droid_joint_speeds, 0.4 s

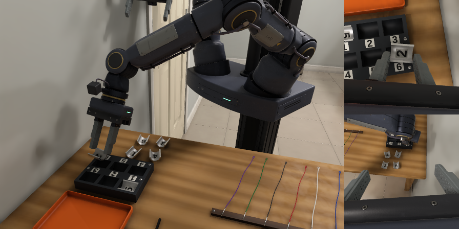R joints -5 -9 11 118 10 33 136, 420 -101 360, 56 50 -66, 71 -70 7, 110. L joints -7 67 19 65 104 -53 82, 685 75 66, 46 20 -87, 39 -92 0, 39. Torso joints 518. Camera 883 630 455, -55 -70 -46, -79 61 1

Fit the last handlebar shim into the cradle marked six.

[0.00, 0.00, 0.00, 0.00, 0.00, 0.00, 0.00, 0.00, -0.09, 0.12, -0.06, -0.20, 0.09, -0.25, 0.34, 0.74, 0.000]
